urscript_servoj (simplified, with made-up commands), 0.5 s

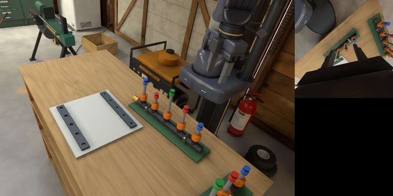R joints -35 19 84 0 77 56, 394 236 281, 0 0 -100, 35 94 -1, 60. Torso joints 520. Base. Camera 920 519 577, -53 -59 -60, -79 61 10
servoj([-0.6154, 0.3271, 1.4713, -0.0005, 1.3481, 0.9753])
rq_move(116)
set_torso([0.520])
set_base([0.000, 0.000, 0.0000])

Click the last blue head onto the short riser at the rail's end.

halt
